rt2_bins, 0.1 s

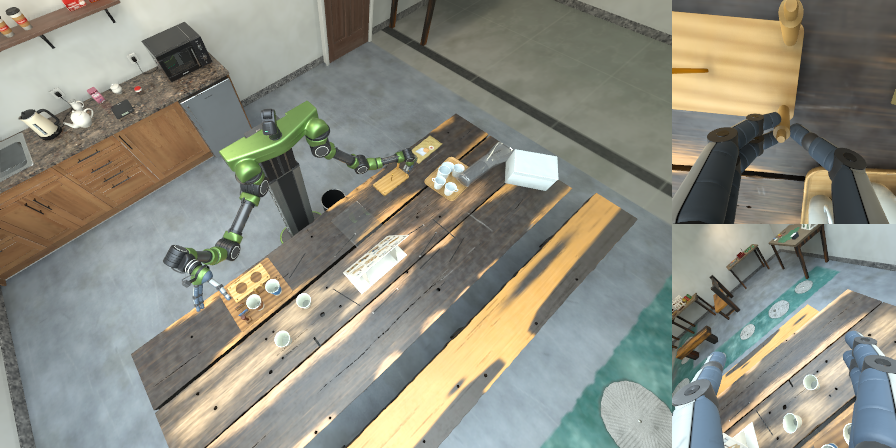R 578 -656 750, 84 -20 -51, -42 -83 -37, 126, tips 0 -75 146, 12 74 147, -12 74 147. L 316 828 85, -1 -4 -100, -1 100 -4, 8, tips 0 14 145, 12 -12 147, -12 -11 147. Base. Camera 1108 -361 1850, -40 24 -89, 62 79 -6

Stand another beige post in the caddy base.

0 128 128 128 128 128 128 0 128 128 128 128 128 128 128 128 128 128 128 128 128 128 128 229 128 129 128 128 127 128 128 127 128 128 128 128
